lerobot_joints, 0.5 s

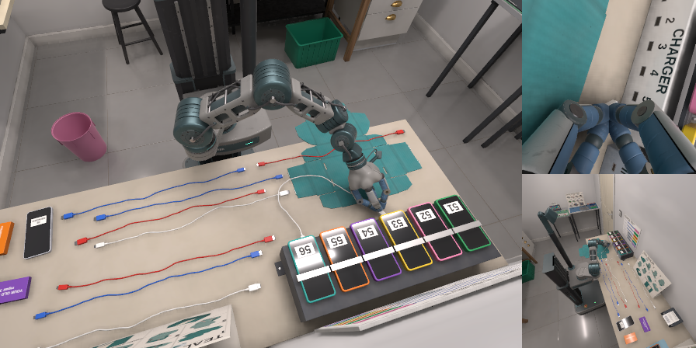R joints 29 -103 49 84 35 7 76, 547 425 846, 69 34 -64, 72 -44 54, 0, tips 0 -8 159, 9 0 159, 0 9 158, -9 0 158. Torso joints 519. Base. Camera 779 -64 1668, -47 17 -86, 29 96 2
{"j1.pos": 28.9, "j2.pos": -103.3, "j3.pos": 49.3, "j4.pos": 84.0, "j5.pos": 35.4, "j6.pos": 6.8, "j7.pos": 76.0, "grip.pos": 0, "thumb_x.pos": 0.0, "thumb_y.pos": -8.5, "thumb_z.pos": 158.6, "index_x.pos": 9.1, "index_y.pos": 0.0, "index_z.pos": 159.0, "middle_x.pos": 0.0, "middle_y.pos": 8.9, "middle_z.pos": 158.0, "ring_x.pos": -9.1, "ring_y.pos": 0.0, "ring_z.pos": 158.4, "t1.pos": 519.1, "forward.pos": 0.0, "left.pos": 0.0, "turn_left.pos": 0.0}

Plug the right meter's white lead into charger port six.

{"j1.pos": 30.5, "j2.pos": -105.1, "j3.pos": 44.2, "j4.pos": 86.5, "j5.pos": 35.7, "j6.pos": 8.9, "j7.pos": 74.6, "grip.pos": 0, "thumb_x.pos": 0.0, "thumb_y.pos": 23.4, "thumb_z.pos": 135.7, "index_x.pos": -34.9, "index_y.pos": 0.0, "index_z.pos": 120.4, "middle_x.pos": 0.0, "middle_y.pos": -32.7, "middle_z.pos": 121.5, "ring_x.pos": 33.8, "ring_y.pos": 0.0, "ring_z.pos": 121.4, "t1.pos": 519.1, "forward.pos": 0.0, "left.pos": 0.0, "turn_left.pos": 0.0}
